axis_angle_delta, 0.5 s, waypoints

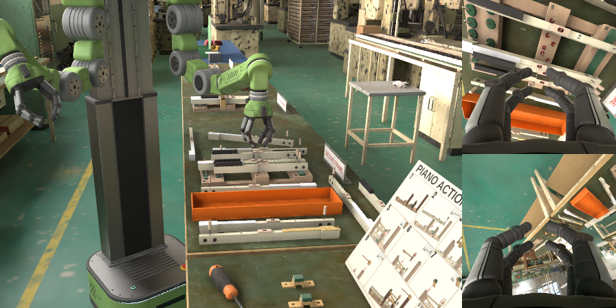R 469 -464 310, 53 24 -82, -8 97 24, 22, tips 18 -19 146, 18 19 146, -18 19 146, -18 -19 146. L 538 196 132, 0 -1 -100, 27 96 -1, 21, tips 18 18 146, 18 -19 146, -18 -18 146, -18 19 147. Base. Camera 1706 -781 634, -76 56 -34, 59 80 0

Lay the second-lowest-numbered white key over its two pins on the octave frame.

right position: 0.0 0.0 0.0; rotation: -0.89 -0.32 0.32 0.1; gripper: 2.2; thumb: 0.0 0.0 0.0; index: 0.0 0.0 0.0; middle: 0.0 0.0 0.0; ring: 0.0 0.0 0.0
left position: 2.0 -5.0 0.0; rotation: 0.00 -0.01 -1.00 35.5; gripper: 2.2; thumb: 0.0 0.1 0.1; index: 0.0 0.0 0.0; middle: 0.0 0.0 0.0; ring: 0.0 0.0 0.0
base: 0.0 0.0 0.0
